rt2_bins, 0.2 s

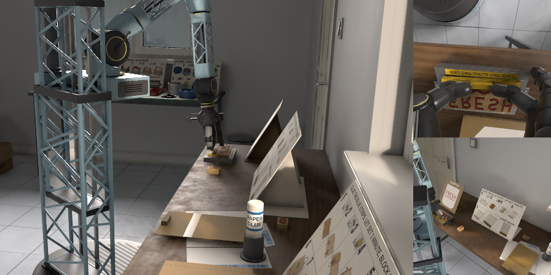R 501 -150 42, 5 -14 -99, 81 58 -4, 31, tips 0 -30 158, 30 95 176, 0 25 160, -30 95 176. Base. Camera -984 -1571 581, 69 68 -23, 70 -71 2

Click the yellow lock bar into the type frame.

0 128 127 125 128 128 128 227 128 128 128 128 128 128 128 128 128 128 128 128 128 128 128
